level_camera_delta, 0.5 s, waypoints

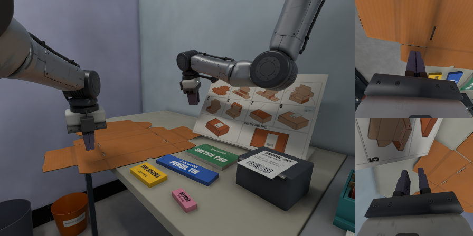R 74 110 789, 17 97 19, -32 24 -92, 21. L -253 197 495, -3 100 9, 87 -2 50, 0. Base. Camera 260, 0 23 97, 100 -1 0

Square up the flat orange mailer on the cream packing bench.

R565405526535513506479 L568493571511515504505 B500500500
